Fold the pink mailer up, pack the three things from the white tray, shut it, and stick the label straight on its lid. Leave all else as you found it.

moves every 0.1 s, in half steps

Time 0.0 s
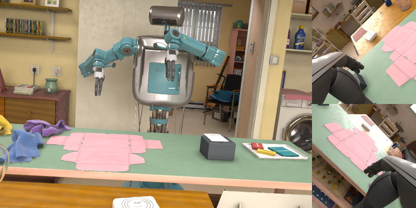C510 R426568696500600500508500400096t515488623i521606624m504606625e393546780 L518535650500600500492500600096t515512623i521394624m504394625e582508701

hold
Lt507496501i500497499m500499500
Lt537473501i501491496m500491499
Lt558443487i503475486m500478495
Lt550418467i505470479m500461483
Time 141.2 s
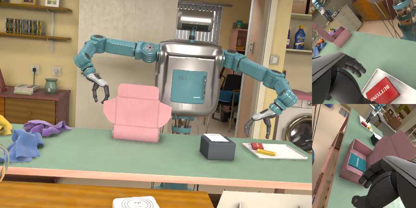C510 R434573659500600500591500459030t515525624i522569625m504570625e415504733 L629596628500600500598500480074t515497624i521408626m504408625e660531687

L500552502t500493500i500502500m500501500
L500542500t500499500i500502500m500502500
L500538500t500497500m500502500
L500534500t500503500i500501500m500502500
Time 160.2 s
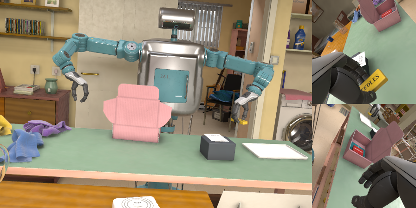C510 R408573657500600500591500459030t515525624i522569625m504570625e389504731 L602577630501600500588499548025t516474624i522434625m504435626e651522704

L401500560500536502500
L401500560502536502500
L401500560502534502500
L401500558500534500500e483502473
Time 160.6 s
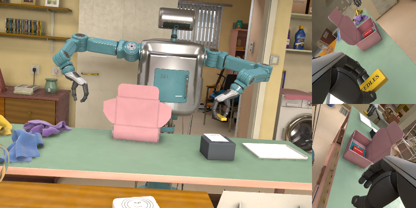C510 R408573657500600500591500459030t515525624i522569625m504570625e389504731 L582577642500600500597500524025t516474624i522434625m504435626e649524702

L398502547500530500500
L392504533500522502500
L389508517502514502500
L388510505502510500500
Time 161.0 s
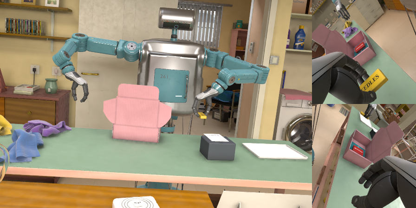C510 R408573657500600500591500459030t515525624i522569625m504570625e389504731 L559578648500600500600500509025t516474624i522434625m504435626e642526692

L386510499500508500500e429512433
L388510499500506500500e427508439
L404510500500504500500
L426508499498504502500
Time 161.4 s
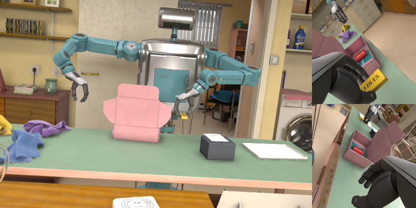C510 R408573657500600500591500459030t515525624i522569625m504570625e389504731 L538580648501600501600499505025t516474624i522434625m504435626e627528679

L458504500
hold
hold
hold
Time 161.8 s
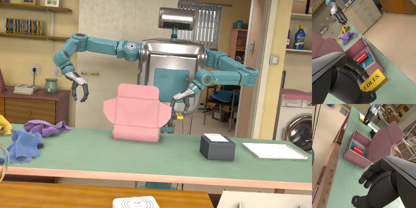C510 R408573657500600500591500459030t515525624i522569625m504570625e389504731 L534581648500600500600500504025t516474624i522434625m504435626e623529677

hold
hold
B501491494
B503476485
B505460477
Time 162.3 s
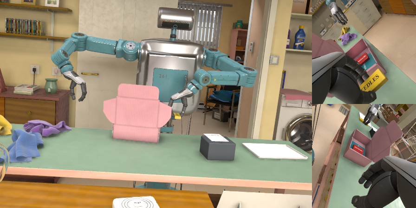C510 R403572659500600500590500457030t515525624i522569625m504570625e384504733 L529581647499600500600501502025t516474624i522434625m504435626e617529675

L490500498 B505451472
B505450470
B505457474
B504470482
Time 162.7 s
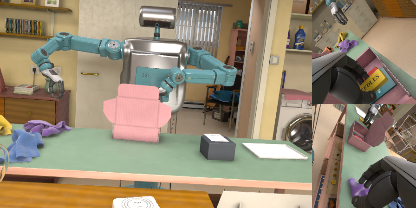C510 R373573667500600500586500450030t515525624i522569625m504570625e363504742 L498581644500600500600500494025t516474624i522434625m504435626e589529664

B501487492
hold
hold
hold
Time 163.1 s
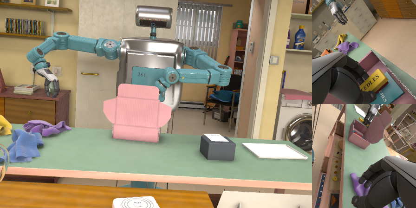C510 R370572669500600500586500448030t515525624i522569625m504570625e359504744 L494581644500600500600500493025t516474624i522434625m504435626e585529663

hold
hold
hold
hold
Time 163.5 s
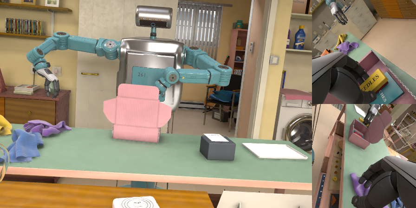C510 R369572669500600500586500448030t515525624i522569625m504570625e359504744 L494581644500600500600500493025t516474624i522434625m504435626e585529663

hold
R525502488498496496500 L499524490
R552504474495492492500 L501548480
R577508460493488488500 L501568482
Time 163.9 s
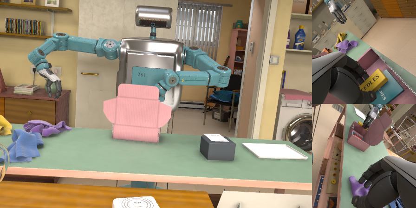C510 R374573666503600499587497451030t515525624i522569625m504570625e359506742 L494585642500600500600500493025t516474624i522434625m504435626e584532663

R589510453493486486500 L501574490
R597510451493486486500 L502574498
R597508451493486486500 L500564500
R597508449493486484500 L500550498
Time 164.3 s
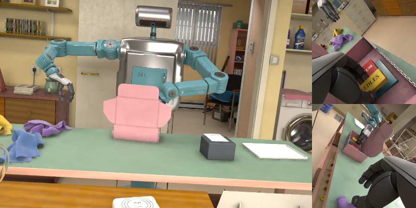C510 R394575656512599495591487460030t515525624i522569625m504570625e359516734 L494600641500600500600500492025t516474624i522434625m504435626e581539665

R597508449493484484500 L500536496
R597510449493484484500 L500518498
R594510447493486484500
R586510438495486484500
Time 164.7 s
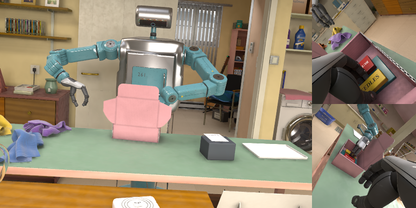C510 R414577645524597492592475471030t515525624i522569625m504570625e363529721 L493604640499600499600501493025t516475624i522435625m505435625e581542666

R571510425495486482500e546552412
R541508407495486484500
R521504396497488486500
R535504409497490488500
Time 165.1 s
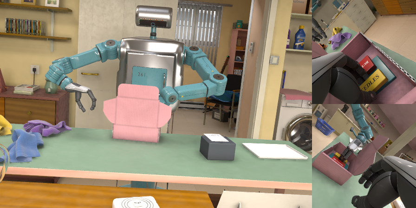C510 R425578627536593493591463481030t515525624i522569625m504570625e375539701 L493604640499600499600501493025t516475624i522435625m505435625e581541666

R561502433497492490500
R570502465
R563500489
R538500501
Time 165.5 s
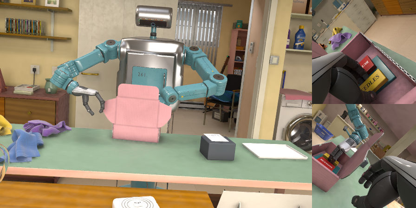C510 R438578618540591494590459485030t515525624i522569625m504570625e385542691 L493604640498600499600502493025t516475624i522435625m505435625e581541666

R514502501
hold
hold
hold
Lt500492498i499504499m500504499
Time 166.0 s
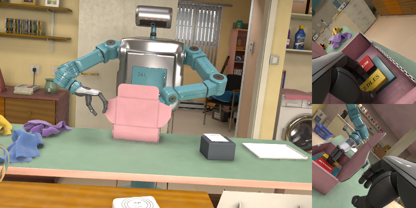C510 R440578618540591493590459485030t515525624i522569625m504570625e385542691 L493604640498600499600502493025t516475624i522435625m505435625e581542666

Lt500501500i500501500m500500499
Li500499500m500499500
R500500500 Lt500501500i500498500m500498500
Lt500501500i500497500m500497501
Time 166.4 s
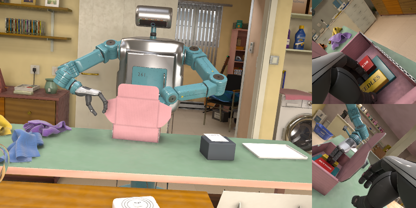C510 R440578618540591493590459485030t515525624i522569625m504570625e385542691 L493604640498600499600501493029t516478625i521433625m505435625e581542666

Lt500502500i500497500m500496501
Lt500503500i500497500m500494501
Lm500493501
Lt500501500m500492501
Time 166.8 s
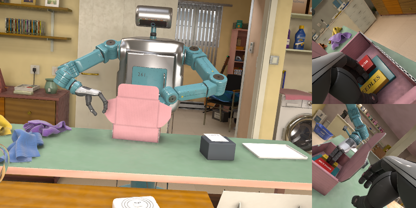C510 R440578618540591493590459485030t515525624i522569625m504570625e385542691 L494604640499600499600501493035t516480625i521430625m505432625e581542666

hold
L502508502t500499500m500495501
L506510502m500496501
R501500512500496500500 L508514501
